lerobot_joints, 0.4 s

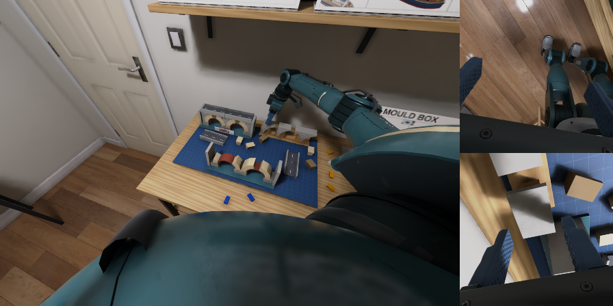R joints 64 49 -62 44 83 -76 126, 570 -487 933, 15 14 -98, -69 72 0, 53. L joints 147 75 -121 130 -64 101 -127, 299 301 1193, 0 0 -100, 0 -100 0, 110. Torso joints 486. Base. Head -26 50. Camera 98 -34 1409, 57 -28 -77, -44 -90 0
{"right_j1.pos": 64.2, "right_j2.pos": 49.3, "right_j3.pos": -61.7, "right_j4.pos": 43.7, "right_j5.pos": 82.5, "right_j6.pos": -76.5, "right_j7.pos": 125.7, "right_grip.pos": 48, "left_j1.pos": 147.2, "left_j2.pos": 75.5, "left_j3.pos": -120.7, "left_j4.pos": 129.8, "left_j5.pos": -63.8, "left_j6.pos": 100.9, "left_j7.pos": -126.8, "left_grip.pos": 100, "t1.pos": 486.2, "forward.pos": 0.0, "left.pos": 0.0, "turn_left.pos": 0.0, "pan.pos": -26.4, "tilt.pos": 50.2}

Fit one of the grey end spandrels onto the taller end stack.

{"right_j1.pos": 62.4, "right_j2.pos": 46.1, "right_j3.pos": -61.2, "right_j4.pos": 38.1, "right_j5.pos": 82.3, "right_j6.pos": -73.5, "right_j7.pos": 122.7, "right_grip.pos": 48, "left_j1.pos": 147.2, "left_j2.pos": 75.5, "left_j3.pos": -120.7, "left_j4.pos": 129.8, "left_j5.pos": -63.8, "left_j6.pos": 100.9, "left_j7.pos": -126.8, "left_grip.pos": 100, "t1.pos": 486.2, "forward.pos": 0.1, "left.pos": 0.1, "turn_left.pos": 0.0, "pan.pos": -26.4, "tilt.pos": 50.1}
